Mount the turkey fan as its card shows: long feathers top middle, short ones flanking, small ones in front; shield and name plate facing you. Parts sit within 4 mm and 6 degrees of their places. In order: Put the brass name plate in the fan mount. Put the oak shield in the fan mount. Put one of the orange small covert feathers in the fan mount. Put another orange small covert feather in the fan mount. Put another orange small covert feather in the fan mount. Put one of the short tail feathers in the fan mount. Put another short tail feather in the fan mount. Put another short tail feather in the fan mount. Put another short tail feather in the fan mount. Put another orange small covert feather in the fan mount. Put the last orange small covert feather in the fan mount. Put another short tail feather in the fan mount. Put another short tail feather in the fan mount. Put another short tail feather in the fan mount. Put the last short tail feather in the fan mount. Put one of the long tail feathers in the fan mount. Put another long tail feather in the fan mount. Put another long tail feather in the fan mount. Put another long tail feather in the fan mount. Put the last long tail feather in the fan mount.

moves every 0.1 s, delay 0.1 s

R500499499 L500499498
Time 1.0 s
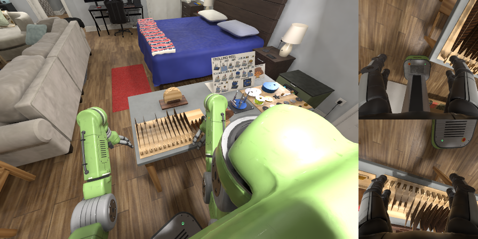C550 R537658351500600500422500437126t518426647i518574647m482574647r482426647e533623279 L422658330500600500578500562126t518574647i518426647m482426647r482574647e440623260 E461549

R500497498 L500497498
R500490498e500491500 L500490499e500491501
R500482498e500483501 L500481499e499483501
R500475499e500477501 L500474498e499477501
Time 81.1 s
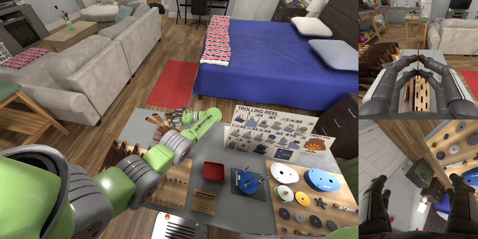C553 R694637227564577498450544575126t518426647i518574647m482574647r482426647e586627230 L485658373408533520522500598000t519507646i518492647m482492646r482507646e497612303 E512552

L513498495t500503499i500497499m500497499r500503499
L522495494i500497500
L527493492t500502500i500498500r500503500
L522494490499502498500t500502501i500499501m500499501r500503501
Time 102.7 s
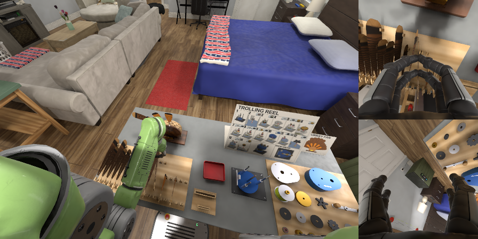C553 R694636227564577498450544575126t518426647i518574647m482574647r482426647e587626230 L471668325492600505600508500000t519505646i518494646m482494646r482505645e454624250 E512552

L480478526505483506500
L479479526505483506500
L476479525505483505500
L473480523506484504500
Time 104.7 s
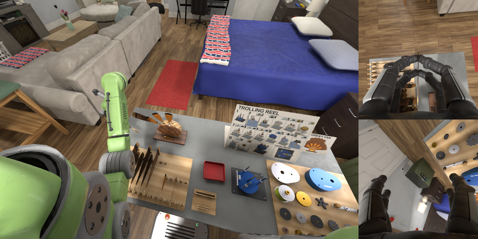C553 R694635227564577498450544575126t518426647i518574647m482574647r482426647e587626230 L408639365453588511530503595000t518505646i518494646m482494646r482505645e449617289 E512552

L489497504503495501500
L492498503502497501500
hold
hold
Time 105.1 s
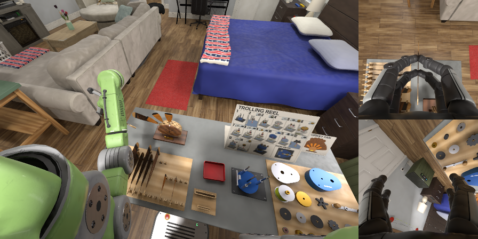C553 R694635227564577498450544575126t518426647i518574647m482574647r482426647e587626230 L403638367451587511522500598000t518505646i518494646m482494646r482505645e447616292 E512552

hold
L501497509501499500500
L503494521
L506493533502498501500
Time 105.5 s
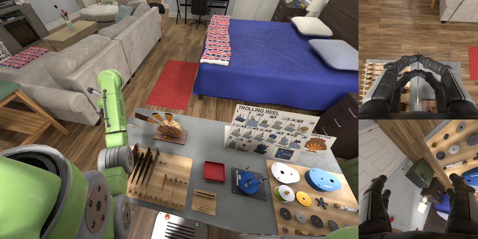C553 R694635227564577498450544575126t518426647i518574647m482574647r482426647e587626230 L403637369451586511521499598000t518505646i518494646m482494646r482505645e447616293 E512552

L509494540502498501500
L515497539502498500500
L522501533
L528506522
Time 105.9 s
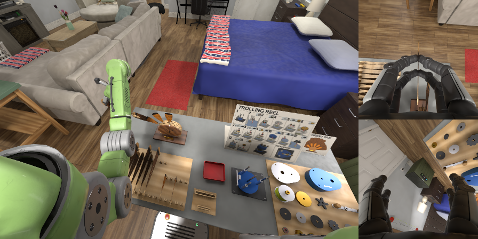C553 R694635227564577498450544575126t518426647i518574647m482574647r482426647e587626230 L408635384450586510517498598000t518505646i518494646m482494646r482505645e448609306 E512552

L532511512
L533515502500502499500
L531516496499503499500
L525517493499503500500t500469478i500543462m500544464
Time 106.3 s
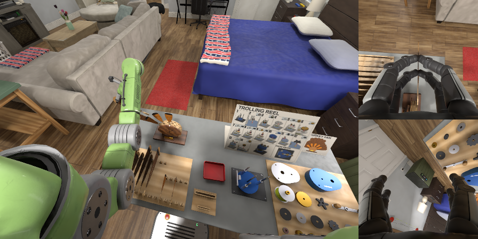C553 R694635227564577498450544575126t518426647i518574647m482574647r482426647e587626230 L420640391450586511518498598000t518505646i518494646m482494646r482505645e453609310 E512552

L519518493499503500500
L513518495499502499500
L508517496499501499500
L506514496499501500500
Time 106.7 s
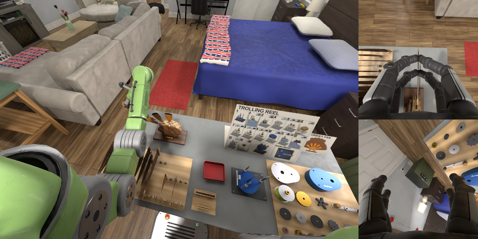C553 R694636227564577498450544575126t518426647i518574647m482574647r482426647e587626230 L430647389451586511522500598000t519505646i518494646m482494646r482505645e457613307 E512552

L506512496
L506508497
L506505497
L506503497
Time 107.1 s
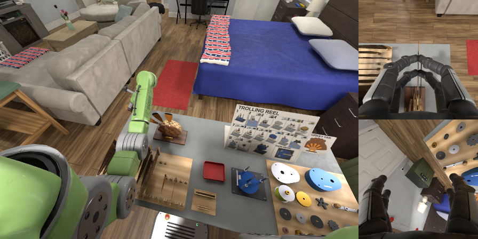C553 R694635227564577498450544575126t518426647i518574647m482574647r482426647e587626230 L433653387451586511523501597000t519505646i518494646m482494646r482505645e458616305 E512552

L506502498
L503501499
hold
hold
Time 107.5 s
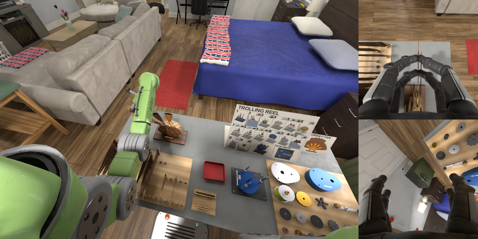C553 R694636227564577498450544575126t518426647i518574647m482574647r482426647e587626230 L435654387451586511523501597000t519505646i518494646m482494646r482505645e459616305 E512552

hold
L500500498
L501501498
L502502498
L502502498
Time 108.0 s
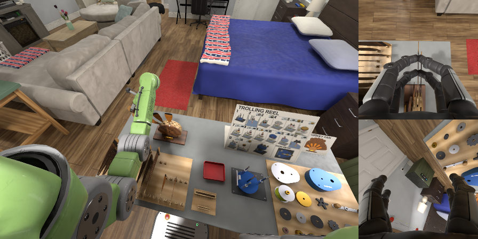C553 R694635227564577498450544575126t518426647i518574647m482574647r482426647e587626230 L436654387451586511523501597000t519505646i518494646m482494646r482505645e460616305 E512552

L504503498
L506504498
L504503498
hold
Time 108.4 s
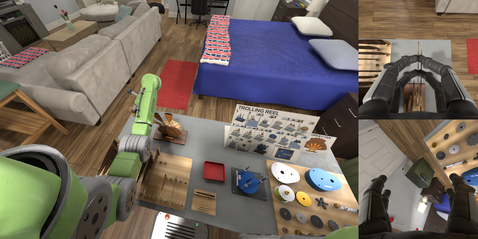C553 R694636227564577498450544575126t518426647i518574647m482574647r482426647e587626230 L438656386451586511523501597000t519505646i518494645m482494646r482505645e460617304 E512552

hold
Li500544461
L500500499
L503502498
L506504497
L508505497
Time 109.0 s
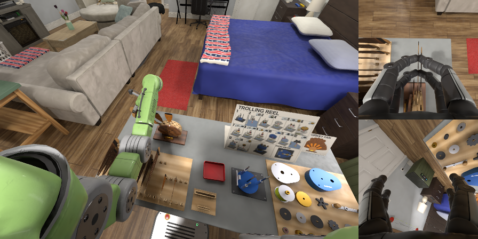C553 R694635227564577498450544575126t518426647i518574647m482574647r482426647e587626230 L439656386451586511523501597000t519505646i518494645m482494646r482505645e461617304 E512552

L508505497
L506504497
L504503498
hold
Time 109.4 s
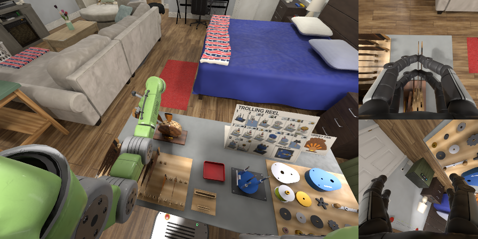C553 R694636227564577498450544575126t518426647i518574647m482574647r482426647e587626230 L442658385450586511523501597000t519505646i518494646m482494646r482505645e462618303 E512552

L502502498
hold
hold
L500500499t500476485i500536473m500535475r500467477
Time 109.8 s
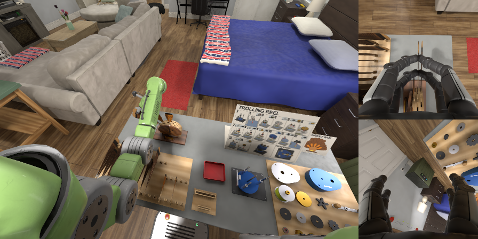C553 R694635227564576498450544575126t518426647i518574647m482574647r482426647e587626230 L443658385450586511523500597000t519505646i518494646m482494646r482505645e463618303 E512552

L498500499t500491496i500514493m500514494r500487494
L499499499t500501500i500500501m500500501r500500501
L500497499t500501500i500499500m500499500r500501500
L503493498t500501499i500499499m500499499r500501499
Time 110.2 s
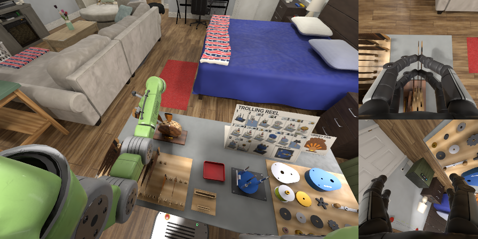C553 R694636227564577498450544575126t518426647i518574647m482574647r482426647e587626230 L443658385451586511523501597000t519507646i518492647m482493647r482507646e462618303 E512552

L505488497t500501499i500499499m500499499r500501499
L508483496500502500500t500504499i500496499m500496499r500504499
L509481493499503499500t500506500i500495500m500494500r500505500
L507484488498506499500m500495501
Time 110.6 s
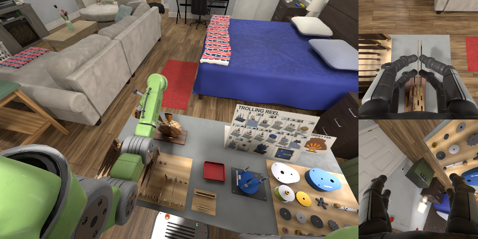C553 R694635227564577498450544575126t518426647i518574647m482574647r482426647e587626230 L446653384451586512525501597004t519510645i518490646m482490646r482510645e463617303 E512552

L504489484497509499500t500502501i500498501r500503501
L502494480497513499500r500501501
L502496478496516498500
L503498477495517498500
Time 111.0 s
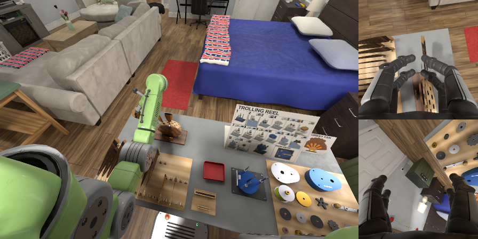C553 R694636227564577498450544575126t518426647i518574647m482574647r482426647e587626230 L448649377455588516540503592011t519513646i518487646m482486647r482514646e463617296 E512552

L504500478495517498500
L506503479495518498500
L507505480495518498500
L508507480495518498500
